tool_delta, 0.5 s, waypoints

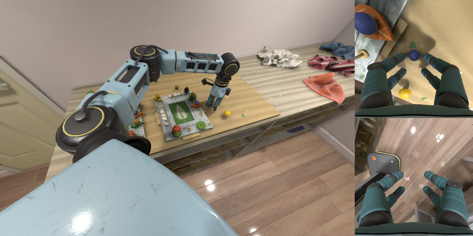R 460 373 -183, 0 100 0, 82 0 -58, 40, tips 18 -28 131, 19 28 131, -19 28 131, -19 -28 131. L 193 463 435, 0 100 0, 56 1 83, 33, tips 18 25 131, 19 -24 131, -19 -24 131, -19 24 131. Base. Head 46 53. Camera 1343, 0 80 60, 100 0 0

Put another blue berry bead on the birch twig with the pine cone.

R500500500500500500501t500500500i500500500m500500500r500500500 L500500508500500500492t500496500i500504500m500504500r500495500 B500500500 E500500
